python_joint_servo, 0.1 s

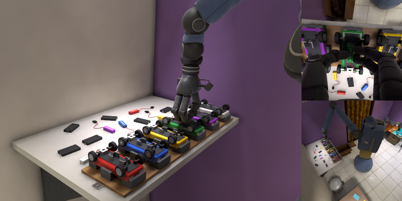R joints 30 135 -73 125 -43 15 42, 184 -787 867, 0 1 -100, 64 77 0, 11, tips 0 -20 159, 15 14 160, -15 14 160. Torso joints 588. Base. Camera 356 109 1231, -4 -95 -31, -100 3 3
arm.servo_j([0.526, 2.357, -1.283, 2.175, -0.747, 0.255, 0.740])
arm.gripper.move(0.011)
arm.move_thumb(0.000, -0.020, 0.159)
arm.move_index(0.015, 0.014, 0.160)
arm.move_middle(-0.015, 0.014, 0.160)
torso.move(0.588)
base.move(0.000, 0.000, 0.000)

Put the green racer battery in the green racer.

arm.servo_j([0.525, 2.367, -1.273, 2.177, -0.752, 0.266, 0.742])
arm.gripper.move(0.013)
arm.move_thumb(0.000, -0.021, 0.159)
arm.move_index(0.015, 0.016, 0.160)
arm.move_middle(-0.015, 0.015, 0.160)
